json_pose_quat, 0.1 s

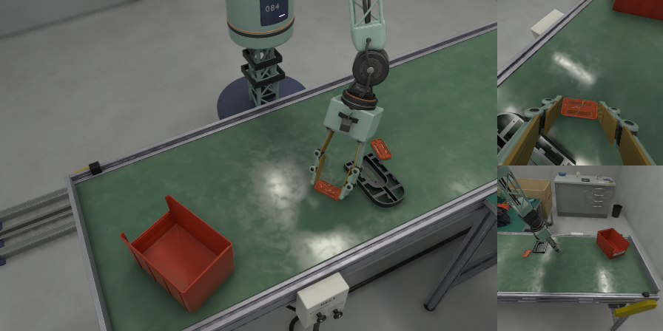R 935 -244 779, 20 -37 -91, -88 -48 0, 77. Base. Camera 1517 -713 1719, -60 24 -76, 43 90 -6
{"arm": {"position": [0.935, -0.244, 0.779], "rotation": [0.111, 0.838, -0.500, 0.187], "gripper": 0.077}, "base": [0.000, 0.000, 0.000]}

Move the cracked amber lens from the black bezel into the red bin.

{"arm": {"position": [0.935, -0.244, 0.783], "rotation": [0.111, 0.838, -0.501, 0.187], "gripper": 0.073}}
